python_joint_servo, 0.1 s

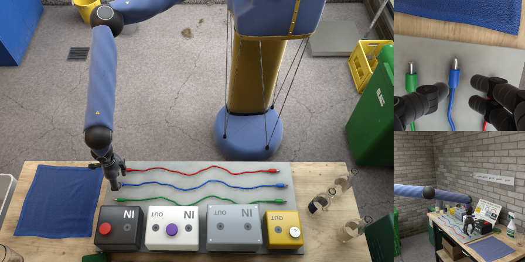R joints 92 60 -113 66 -71 9 -84, 785 -734 70, -2 0 -100, -100 -2 2, 27, tips 0 -26 177, 15 24 178, -15 24 178. Torso joints 872. Base. Camera 1317 -385 1283, -53 -1 -85, 2 100 -2
arm.servo_j([1.599, 1.044, -1.981, 1.147, -1.243, 0.165, -1.465])
arm.gripper.move(0.027)
arm.move_thumb(0.000, -0.026, 0.177)
arm.move_index(0.015, 0.024, 0.178)
arm.move_middle(-0.015, 0.024, 0.178)
torso.move(0.872)
base.move(0.000, 0.000, 0.000)

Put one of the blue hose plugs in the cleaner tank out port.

arm.servo_j([1.598, 1.041, -1.980, 1.142, -1.243, 0.167, -1.463])
arm.gripper.move(0.028)
